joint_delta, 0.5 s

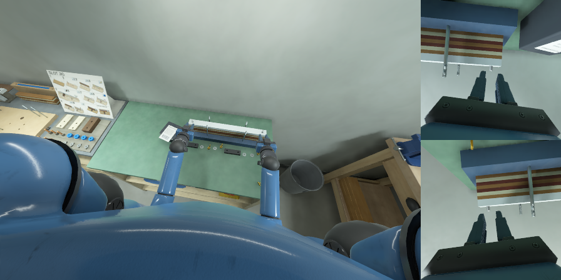R joints 0 -11 108 0 -31 -5, 571 -219 155, 91 -1 -41, -3 100 -8, 24. L joints 1 -9 107 1 -32 -7, 579 222 155, 91 1 -42, 4 99 10, 24. Torso joints 804. Base. Camera 94 11 854, 50 9 -86, 17 -99 0

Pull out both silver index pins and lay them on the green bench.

R507517449501580550500 L499511455496582569500 B500500500
